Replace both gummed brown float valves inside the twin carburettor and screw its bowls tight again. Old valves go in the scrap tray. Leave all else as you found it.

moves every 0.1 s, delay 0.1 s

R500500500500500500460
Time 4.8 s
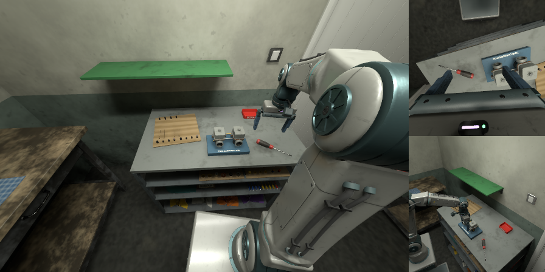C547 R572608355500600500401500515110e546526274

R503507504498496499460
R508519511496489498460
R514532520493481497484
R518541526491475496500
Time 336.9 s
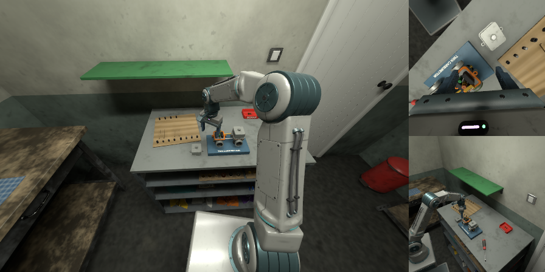C547 R506640380500600499426500567080e539541309

R470516492500542500500e479504503
R471516493500542500500e479505503
R475519493500539500500e479506504
R478525494501532500500e479508506
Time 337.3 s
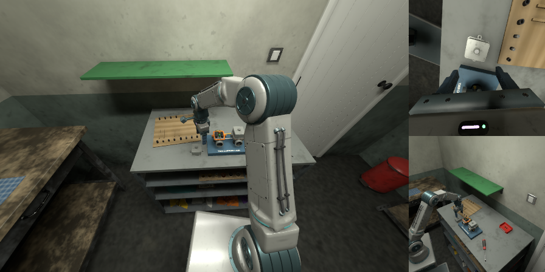C547 R494648377500600499477501597080e529543311

R484530496500522500500e483510510
R491531498500510500500e489512512
R497524499
R500512499
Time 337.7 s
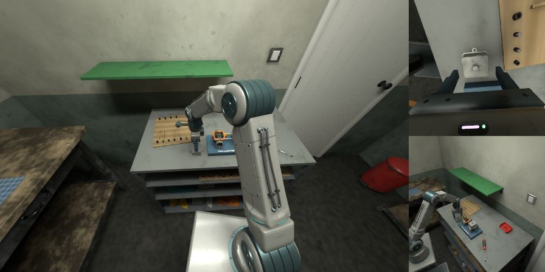C547 R489660376500600499496501600080e524547315

hold
hold
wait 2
R500505499
R500511498
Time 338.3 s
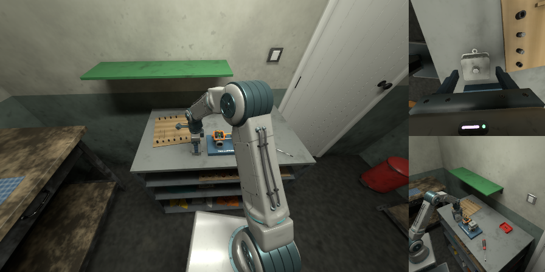C547 R489661376500600500496500600080e524548316

R500515499
R500515500
R500514500
R500512500
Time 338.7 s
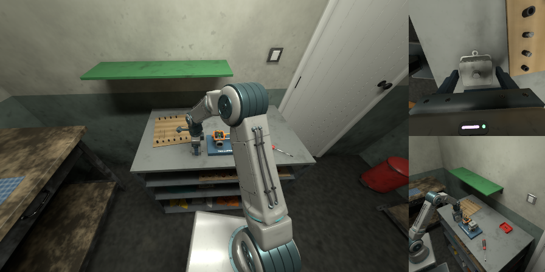C547 R489667375500600500496500600080e523550317

R500507499
hold
R500500500
R500500500500500500460
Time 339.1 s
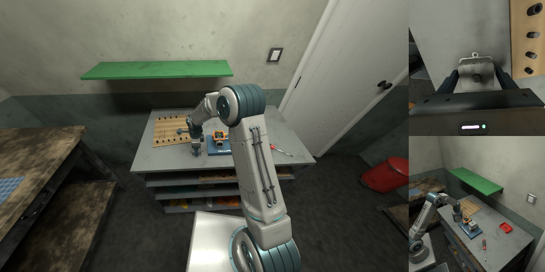C547 R489669375500600500496500600080e522551319

R500500500500500500460
R500500500500500500460
R500500500500500500490
R500500500500500500490
R500500500500500500490
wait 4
R500495500
R500488500
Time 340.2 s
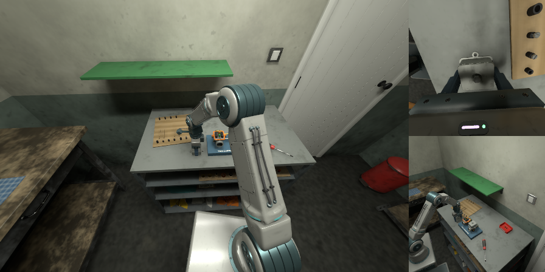C547 R489669375500600500496500600065e522551319

R500478500
R500468500
R500455500
R503446500
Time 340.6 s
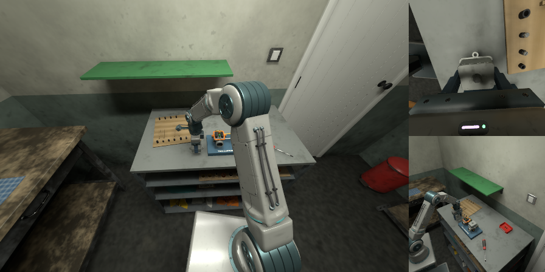C547 R489659375500600500496500600065e524545313

R514445504
R527451508
R542464513
R552476515e524493495
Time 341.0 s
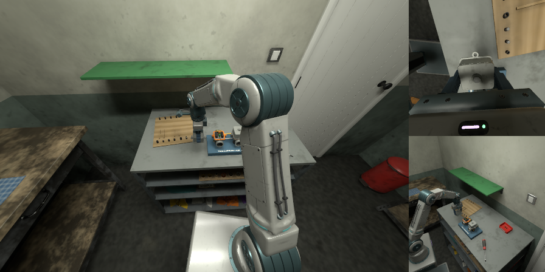C547 R495639377500600500496500600065e529540306

R556483516e525496499
R553487516
R537500511
R520512506
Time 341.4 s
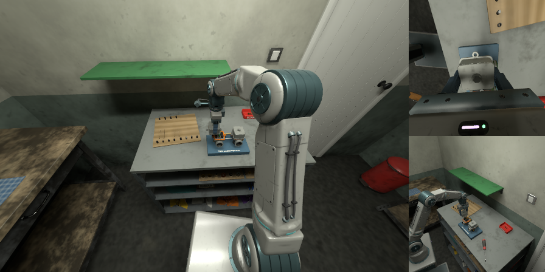C547 R517631383500600499496500600065e538538305

R508512502
hold
hold
hold
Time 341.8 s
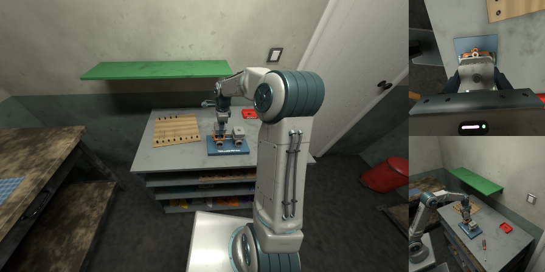C547 R523634385500600499496501600065e540539306

R500506500
R500512500
R500516500
R500518500
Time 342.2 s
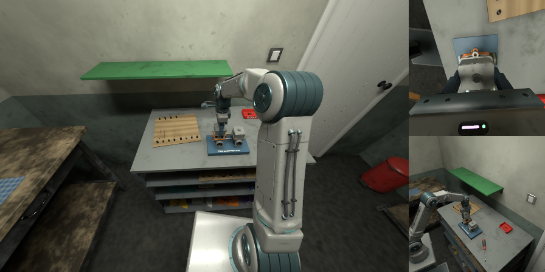C547 R523637385500600500496500600065e540540307

R500515500
R500511500
R500509499
R500509499
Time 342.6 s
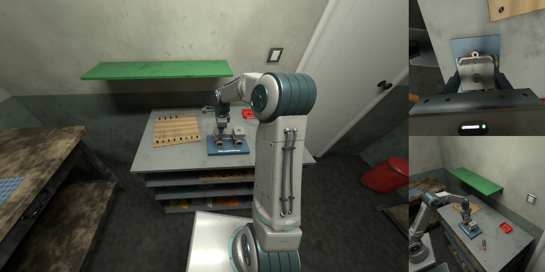C547 R523643385500600500496500600065e540541310

R500505500
R500504500500500500500
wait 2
R500502500
R500500500500500500515
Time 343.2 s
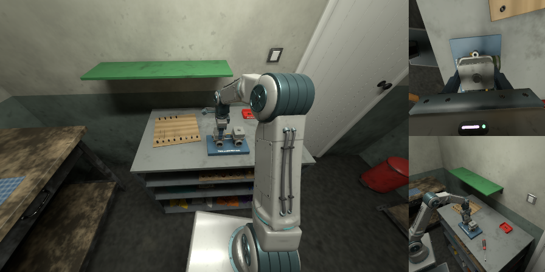C547 R523644385500600500496500600065e540542310

hold
hold
hold
R500497500
R500488500
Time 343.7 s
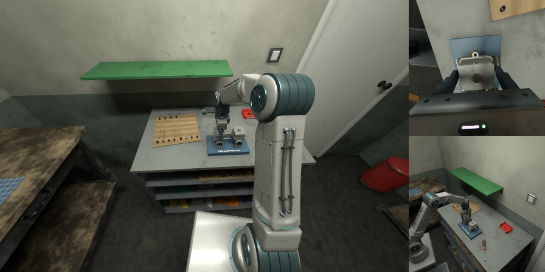C547 R523644385500600500496500600080e540542310

R500478500
R500478500
R499483501
R492485503
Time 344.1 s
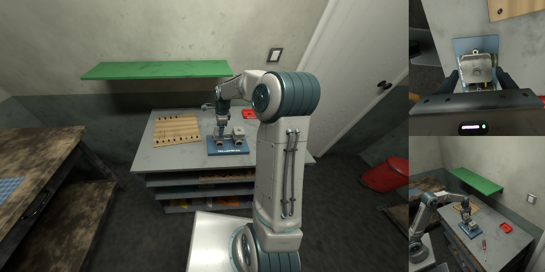C547 R523637385500600500496500600080e540540308

R481487505500500500460
R463501510500500500460
R450517514500500500460
R443525517500500500477
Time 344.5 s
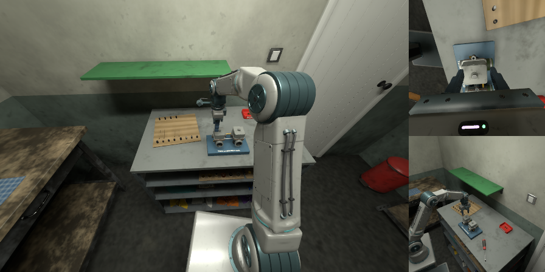C547 R514633387500600500496500600041e536541309

R442524516
R442524516
R443525516e471534525
R447531515
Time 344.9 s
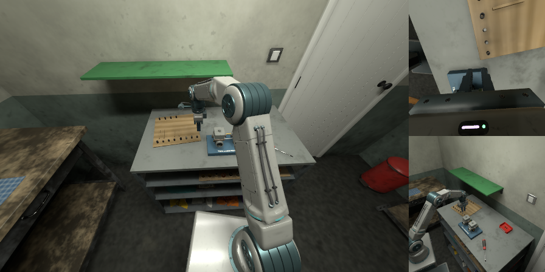C547 R490644394501600500496501600018e524552320

R455535513
R472536508
R489531503
R499518501
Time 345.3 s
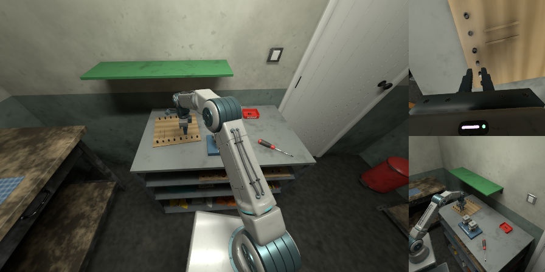C547 R471658399501600499496501600018e513567329

hold
R500500500
hold
hold
hold
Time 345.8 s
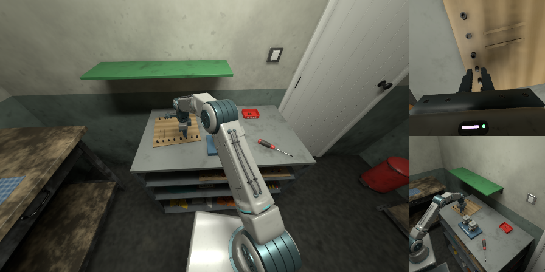C547 R471662400500600500496500600018e512569330

R500503500
R500506500
R500509500
R500509500
hold
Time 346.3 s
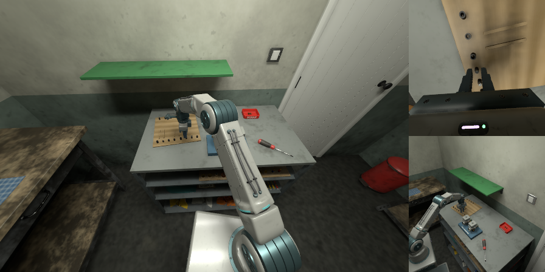C547 R471665400500600500496500600018e511570331

hold
R500500500500500500482
hold
hold
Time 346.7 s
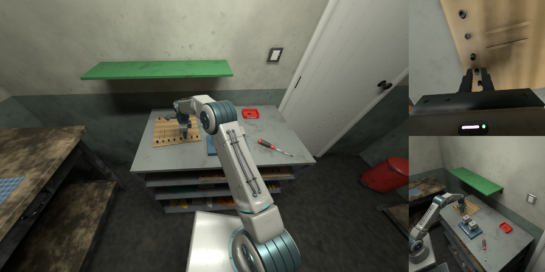C547 R471666400500600500496500600008e511571331

hold
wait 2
R500496500
R500492500
R500487500
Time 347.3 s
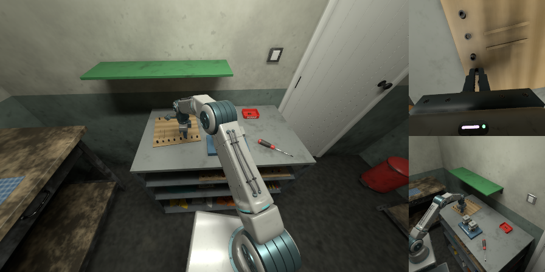C547 R471665400501600500496500600007e511571331

R501484500
R505479498
R511474496
R524471491
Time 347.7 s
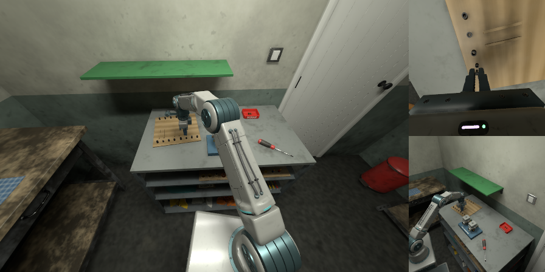C547 R472657399500600500496500600007e512567329

R537471487
R545471484500500501500
R546471483e532467478
R546471483
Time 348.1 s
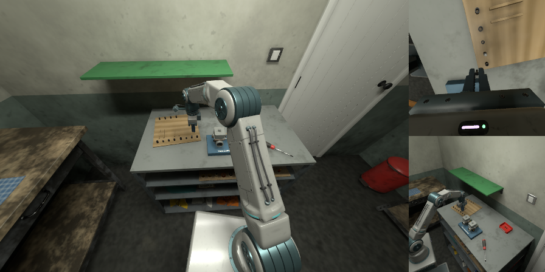C547 R487645394499600500496500600007e521554321

R545471483499500500500
R545474483
R542480484
R529497489
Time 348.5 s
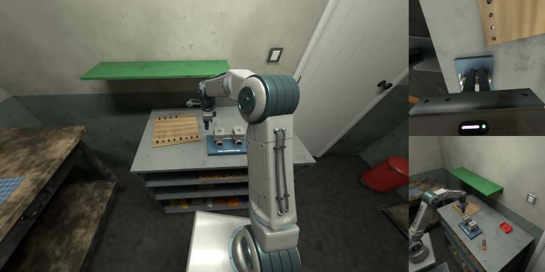C547 R507634386499600500496500600007e533542311

R514512495
R504513499
hold
hold
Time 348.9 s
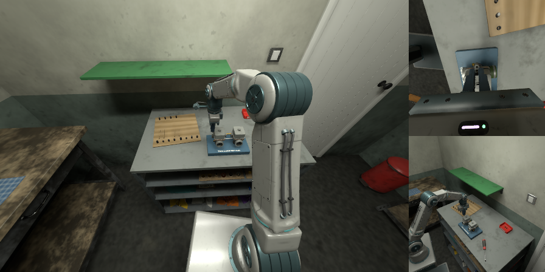C547 R512636384499600499496501600007e536540308

hold
R500504501501500500500
R500508500
R500511500
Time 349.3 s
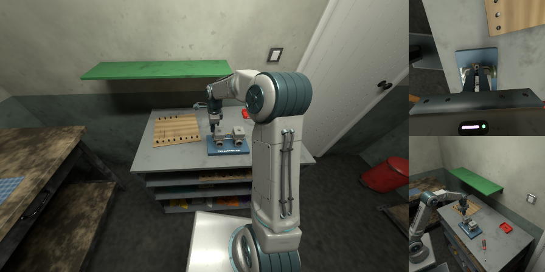C547 R512637384499600500496500600007e536540308

R500512500
R500511500
R500509500
R500508500
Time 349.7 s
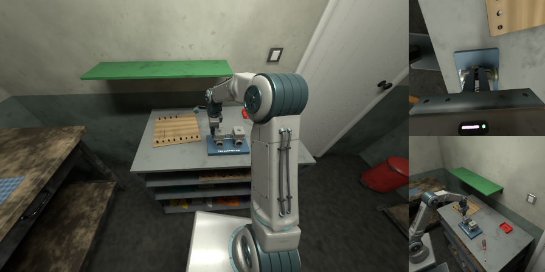C547 R512642384499600500496500600007e536541309

R500507500
R500504500
hold
hold
R500501500501500500511
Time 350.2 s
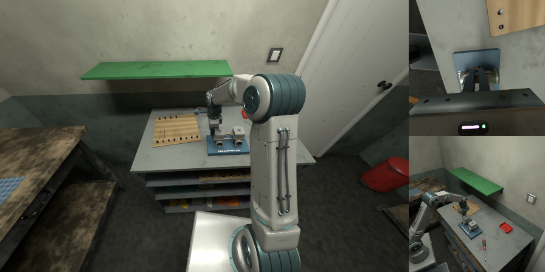C547 R512644384499600500496500600007e536542311

hold
hold
hold
R500494500
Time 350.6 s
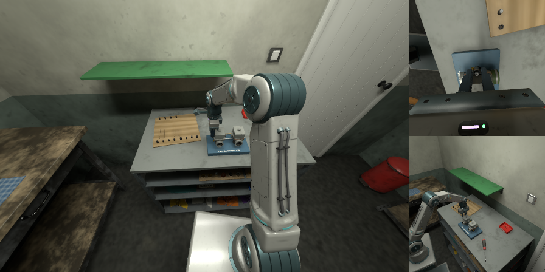C547 R512644384499600501496499600018e536542310

R500483500
R500477500
R500480500
R497486502500496500500
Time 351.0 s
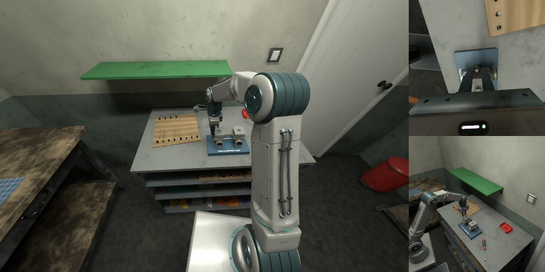C547 R512639384499600501496499600018e536540308

R493489503499490500500
R486498507499480500500
R479511511500470500500
R474519513500463500500e499518524
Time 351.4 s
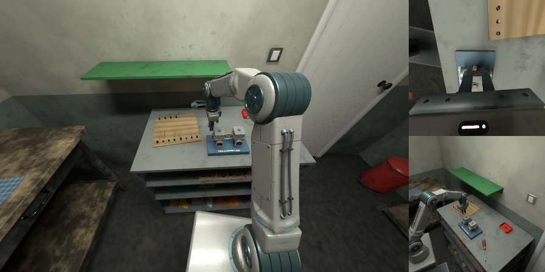C547 R509634386499600500481499598018e536541309

R472521514500461500500
R473521514500461500500
R473522514500462499500
R473522513501462499500
